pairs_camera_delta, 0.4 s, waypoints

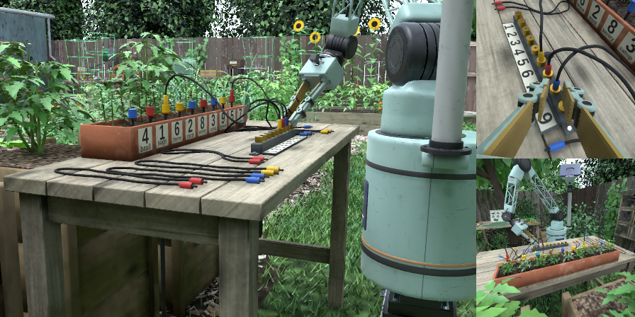R 173 -133 1608, -55 77 -31, -63 -14 77, 27. Camera 228, 1 -98 -18

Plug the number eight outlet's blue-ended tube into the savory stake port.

position x=+35 y=-58 z=+21 rotation rx=+3.1 ry=+1.3 rz=-0.2
